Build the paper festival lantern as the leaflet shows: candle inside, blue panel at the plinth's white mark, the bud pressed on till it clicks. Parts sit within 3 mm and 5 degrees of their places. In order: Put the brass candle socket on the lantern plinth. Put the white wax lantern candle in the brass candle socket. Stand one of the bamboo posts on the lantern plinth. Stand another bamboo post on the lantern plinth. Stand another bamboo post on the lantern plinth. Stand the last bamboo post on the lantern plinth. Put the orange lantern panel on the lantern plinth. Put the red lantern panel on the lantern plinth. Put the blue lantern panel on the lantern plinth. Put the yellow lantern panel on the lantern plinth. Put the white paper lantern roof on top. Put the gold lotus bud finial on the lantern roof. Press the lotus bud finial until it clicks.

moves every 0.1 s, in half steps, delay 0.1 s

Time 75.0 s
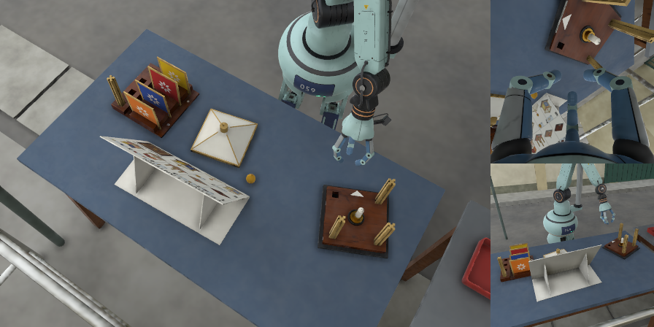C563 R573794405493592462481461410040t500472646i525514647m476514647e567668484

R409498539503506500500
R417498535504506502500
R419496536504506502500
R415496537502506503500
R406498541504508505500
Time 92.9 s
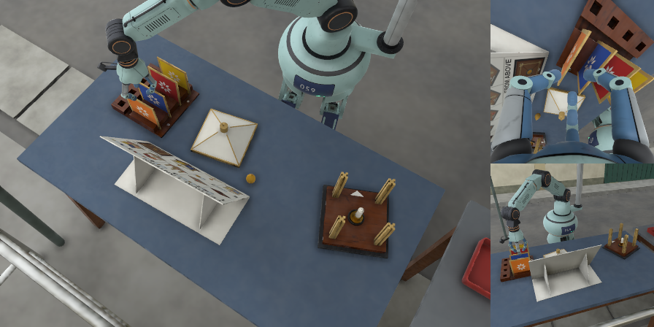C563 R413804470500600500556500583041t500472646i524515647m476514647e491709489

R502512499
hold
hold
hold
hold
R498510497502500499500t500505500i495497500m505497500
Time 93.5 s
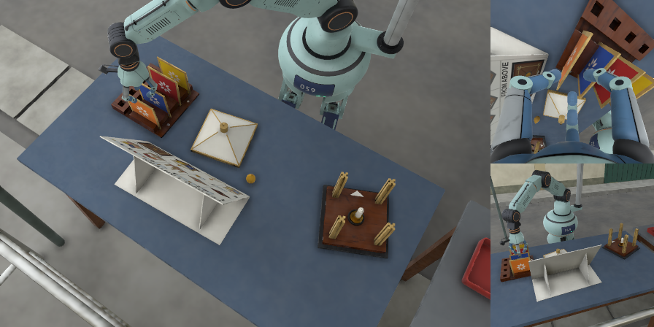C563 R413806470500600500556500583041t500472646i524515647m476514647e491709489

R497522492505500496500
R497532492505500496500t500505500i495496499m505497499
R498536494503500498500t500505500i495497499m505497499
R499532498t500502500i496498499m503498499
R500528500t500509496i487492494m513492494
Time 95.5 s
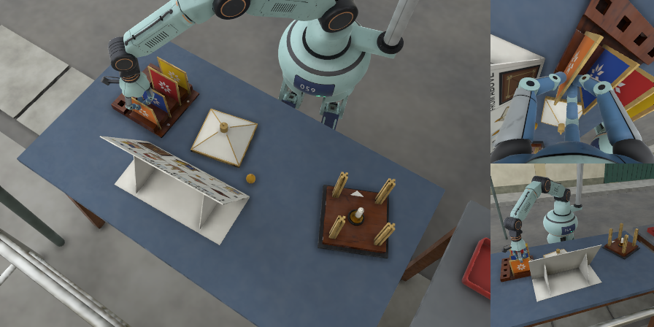C563 R412816468502600503556496583007t500481647i506503648m493504648e488717486

Rt500517492i481489485m519490486
Rt500505500i498500499m503499499
Rt500504498i490496494m510496495
Rt500513493i478489485m521490486
Rt500522486i469483472m530484473
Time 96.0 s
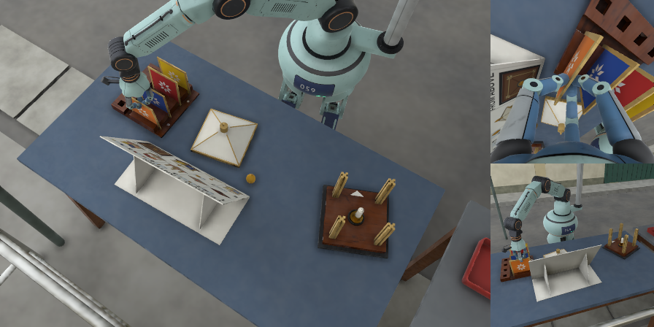C563 R412817468502600503556496583002t500486646i505502647m494502647e488717486

Ri468483471m531484472
Rt500522487i469483472
Rm530484473
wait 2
R499476498
R503452498
R515436494
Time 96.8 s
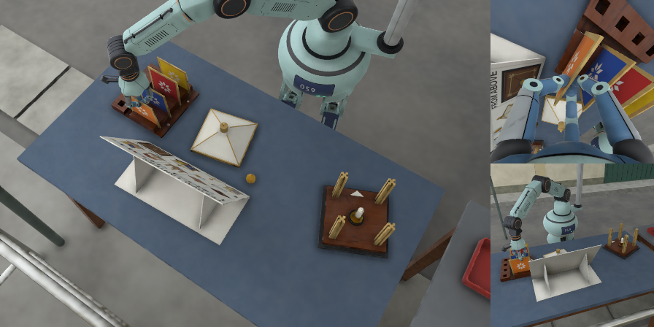C563 R413811468502600503556496583000t500487645i505501646m495501646e489714487

R531430484500494500500
R562434466500480500500t500521487
R589448452502464499500
R595460450502452499500
R588470454499446498500
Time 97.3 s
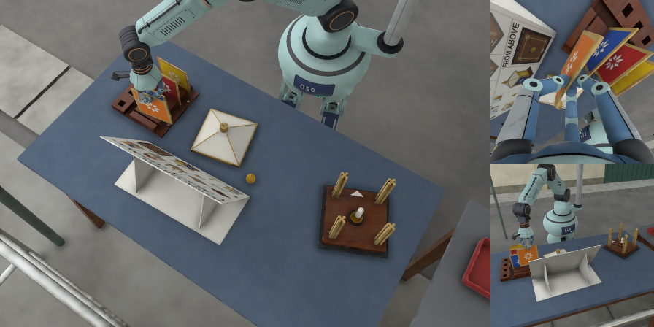C563 R428797460501600504539496592000t500487645i505501646m495501646e500699484

R575476461499442498500
R569480465500442497500
R565482466500444497500
R565484466499442498500
R565484466499442498500
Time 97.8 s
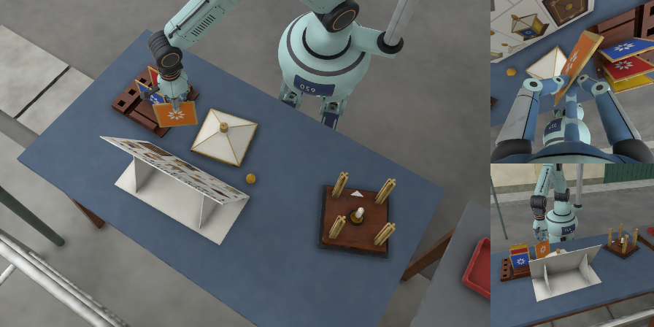C563 R450790449499600503479497598000t500487645i505501646m495501646e519684481

R565484466499444498500
R566484465499444498500
R565484466500444500500
R565484466502442499500
R565486466500442497500
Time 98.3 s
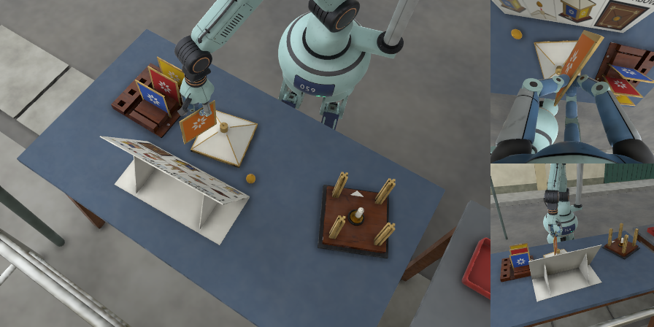C563 R466786441497600502436496576000t500487645i505501646m495501646e529678481

R565486466499444498500
R565484466499444498500
R565484466500442497500
R565484466500442497500
R565484466499444498500
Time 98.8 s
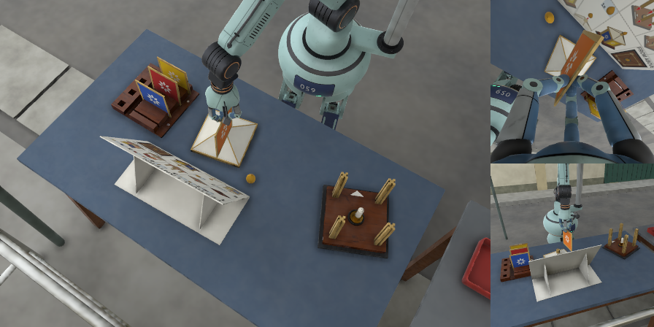C563 R484782431497600501405497531000t500487645i505501646m495501646e539674482

R565484466499444498500
R563484467500444497500
R565486466500442497500
R565486466500442497500
R565484466500442497500
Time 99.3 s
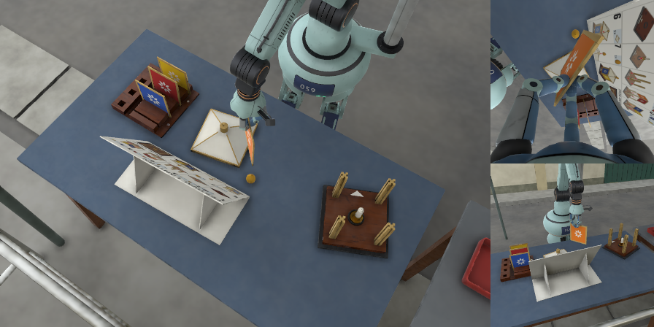C563 R504777421498600500404498472000t500487645i505501646m495501646e549670483

R565484466499444498500
R565484466499444498500
R565484466500442497500
R566484465502442499500
R563486465502444499500
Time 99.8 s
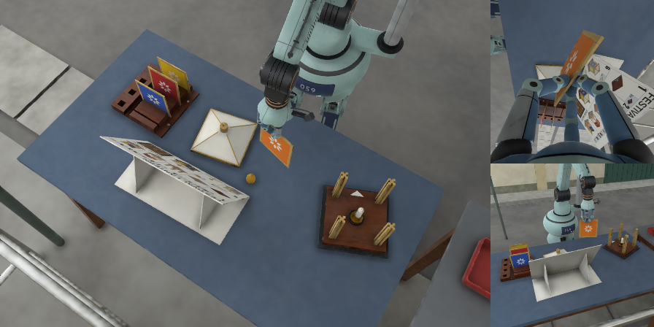C563 R522773412499600499433499426000t500487645i505501646m495501646e554669483

R563486465500444497500
R566484465500442497500
R565484466499442498500
R565484466499442498500
R565486466502444499500
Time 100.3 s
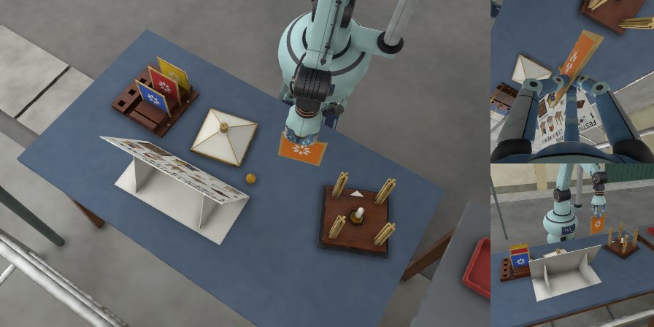C563 R538769404500600499476499403000t500487645i505501646m495501646e558670481

R565484466502444499500
R563484465500442497500
R565484466500442497500
R565486466500442500500
R565486466500444500500
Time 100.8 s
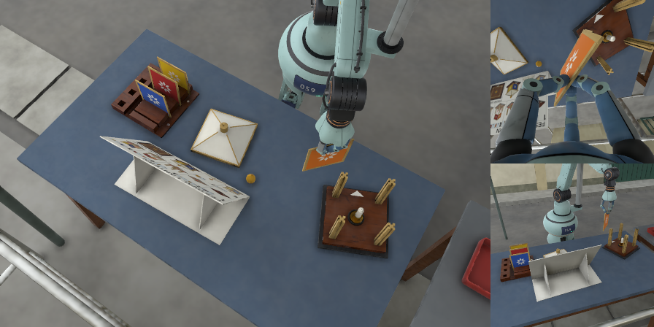C563 R558765393500600501536501407000t500487645i505501646m495501646e562672475

R566486465502444499500
R565486463502442499500
R565488466500442500500
R566488465499442498500
R568490464499444498500
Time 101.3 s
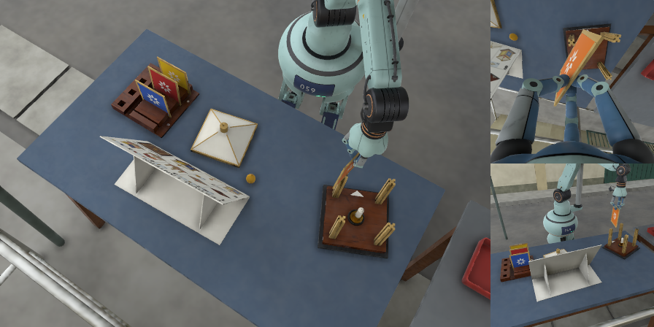C563 R574761385500600502576501435000t500487645i505501646m495501646e567675469

R579492458500444500500
R588496454500444500500
R593508450500454500500
R593520450500466500500
R569534463500480500500
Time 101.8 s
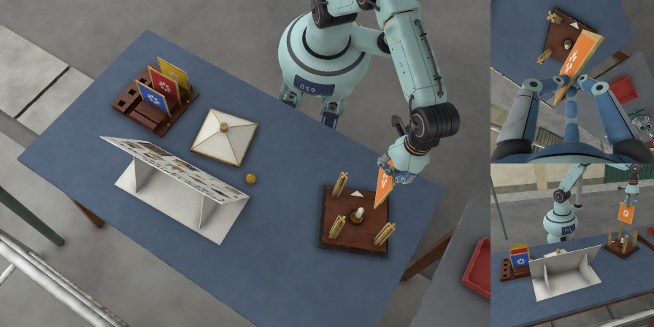C563 R600762372498600502598502480000t500487645i505501646m495501646e579686454

R542544479499490498500
R518538491
R506526498
R500514500
hold
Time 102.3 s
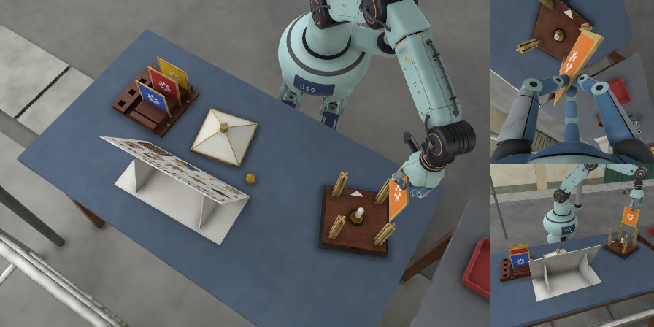C563 R606770369499600502599501485000t500487645i505501646m495501646e582691450

hold
hold
hold
R502502503498500497500
R504502505495500494500
R504502505495502494500
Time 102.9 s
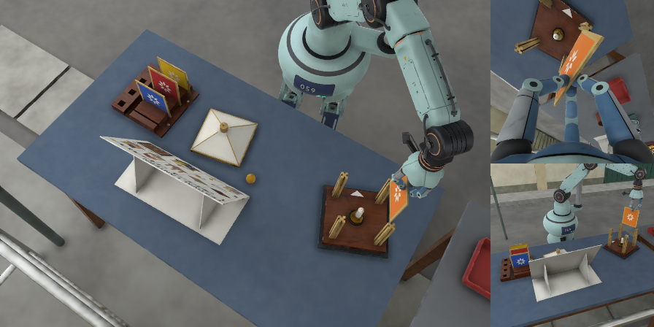C563 R606771369501600500599500485000t500487645i505501646m495501646e581690451

R502502503496502495500
R501504502498500497500
R500506500
R500504500
hold
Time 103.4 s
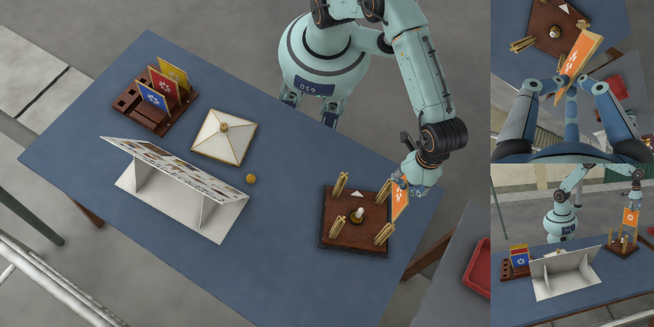C563 R606772370504600498599496484000t500487645i505501646m495501646e580688453

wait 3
R500502500
R500504500
R500504500
R500506500
R501506502
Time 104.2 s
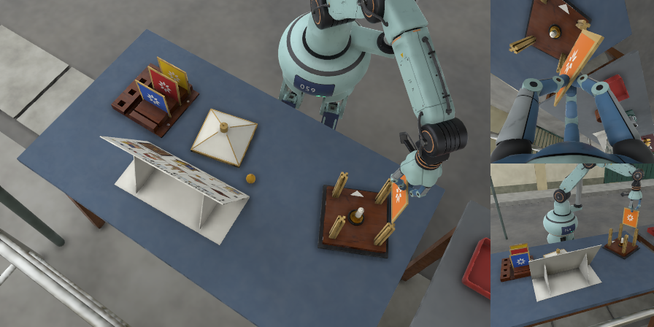C563 R606772370504600498599496484000t500487645i505501646m495501646e580688453

R501506502
R501504502
R500508500
R500508500
R500506500
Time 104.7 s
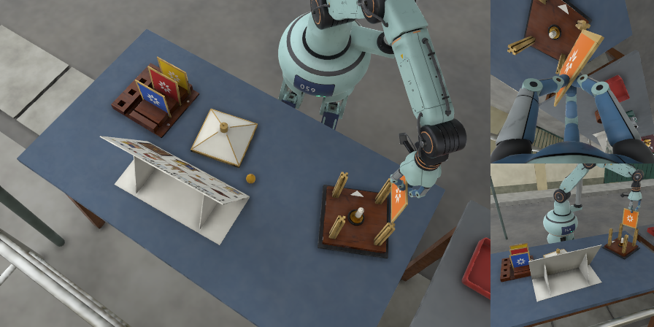C563 R606774370504600498599496484000t500487645i505501646m495501646e580688452

hold
hold
R499512498
R499528496503500500500
R500546493504498499500
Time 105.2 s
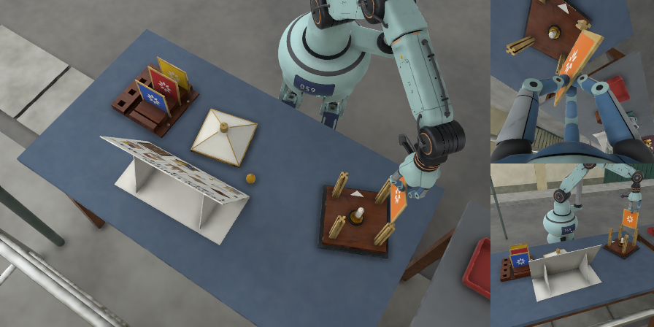C563 R606776370504600498599496484000t500487645i505501646m495501646e581689452

R500558493504498499500
R499566496
R499568498
R500568500
R500566500
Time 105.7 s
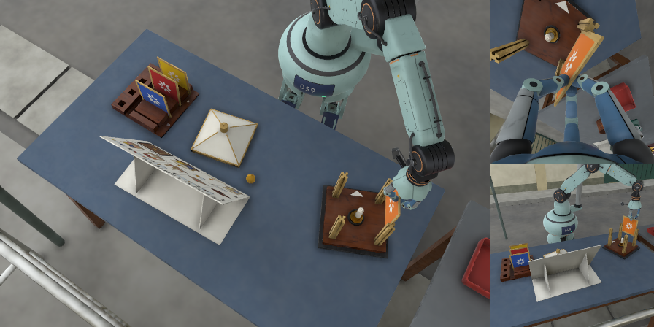C563 R606793369504600501599496485000t500487645i505501646m495501646e582696445

R500562500
R500556500
R500546500
R500534500
R500524500
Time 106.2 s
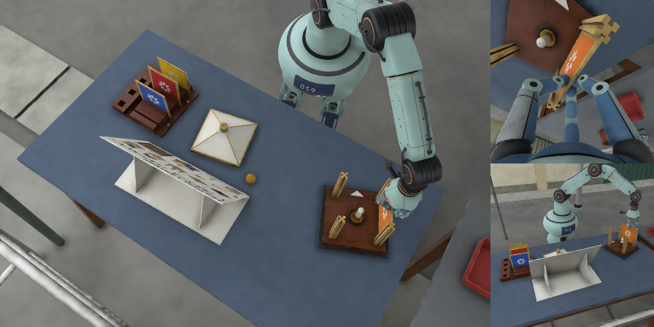C563 R606808369504600501599496485000t500487645i505501646m495501646e583701441

R500514500
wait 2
R500500500
hold
Rt500516491i475487481m524488482
Rt500506498i491495495m509495495
Rt500499500i501500500m499500500
Rt500497500i502501500m497501500
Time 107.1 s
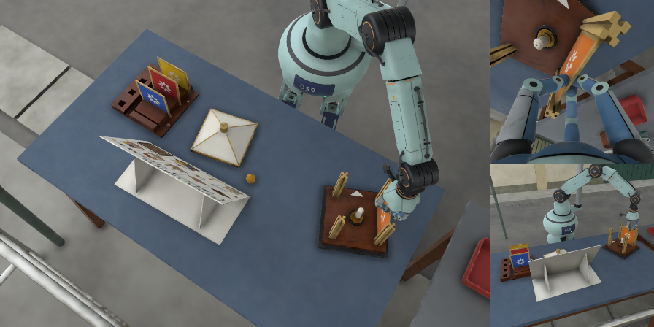C563 R606811369504600501599496485001t500486646i505501647m494502647e583703440

Rt500496499i504502499m496502499
Rt500493500i509506499m492506499
Rt500493501i509506500m493506500
Rt500498501
Rt500504501
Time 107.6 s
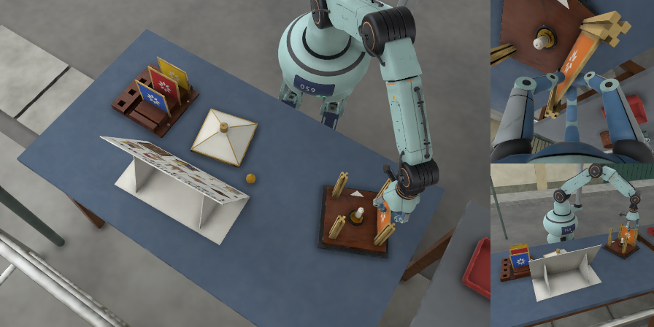C563 R606811369504600501599496485021t500478646i515508647m486508646e583703440

Ri501501500
hold
hold
hold
R500478500t500490500i508505500m491505500
R495452504
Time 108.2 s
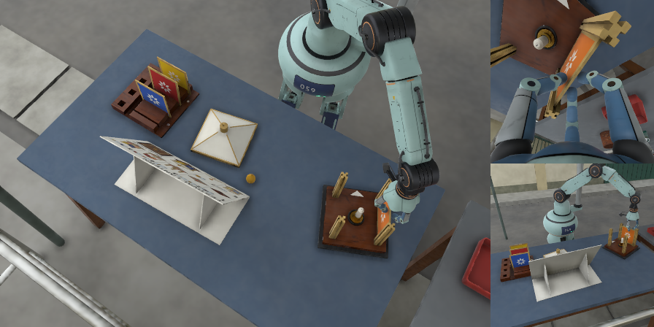C563 R606811369504600501599496485020t500482647i516509647m484509647e583702441

R478432517500504500500
R455428534500508500500i503502500m497502500
R429442551500512500500
R407460566498520501500
R397474573494528499500
